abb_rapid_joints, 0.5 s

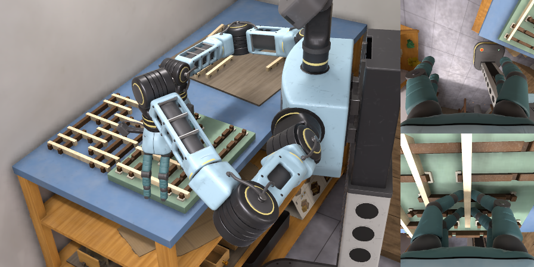R joints 75 34 -78 106 -101 97 0, 439 -87 866, 0 1 -100, -35 -94 -1, 6, tips 19 -11 131, 19 12 131, -19 12 131, -19 -11 131. L joints 140 79 -106 119 -64 114 -46, 342 330 1086, 0 0 -100, 0 -100 0, 112, tips 19 65 131, 19 -65 131, -19 -65 131, -19 65 131. Torso joints 626. Base. Camera -12 1232 1911, 23 -77 -60, -97 -24 -6
T_ROB_R: MoveAbsJ [74.8,33.5,-77.6,105.6,-101.3,96.5,0.4], vmax, fine, tool0;
T_ROB_R: g_MoveTo 6.1;
T_ROB_R: Set_thumb [18.7,-10.8,130.7];
T_ROB_R: Set_index [18.6,11.6,130.6];
T_ROB_R: Set_middle [-18.6,11.6,130.7];
T_ROB_R: Set_ring [-18.6,-10.6,130.9];
T_ROB_L: MoveAbsJ [140.2,79.1,-105.7,118.9,-64.3,114.4,-45.8], vmax, fine, tool0;
T_ROB_L: g_MoveTo 111.7;
T_ROB_L: Set_thumb [18.6,65.1,131.1];
T_ROB_L: Set_index [18.6,-65.0,131.1];
T_ROB_L: Set_middle [-18.6,-65.0,131.1];
T_ROB_L: Set_ring [-18.6,65.1,131.1];
Set_torso [626.4];
Set_base [0.0,0.0,0.0];

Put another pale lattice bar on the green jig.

T_ROB_R: MoveAbsJ [74.0,33.3,-78.4,105.9,-102.2,95.7,0.4], vmax, fine, tool0;
T_ROB_R: g_MoveTo 0.0;
T_ROB_R: Set_thumb [18.7,11.2,118.7];
T_ROB_R: Set_index [18.6,-22.0,109.0];
T_ROB_R: Set_middle [-18.6,-22.4,108.1];
T_ROB_R: Set_ring [-18.6,23.5,107.3];
T_ROB_L: Set_index [18.6,-65.1,131.0];
T_ROB_L: Set_middle [-18.6,-65.1,131.1];
T_ROB_L: Set_ring [-18.6,65.1,131.0];
Set_base [0.1,0.0,0.0];
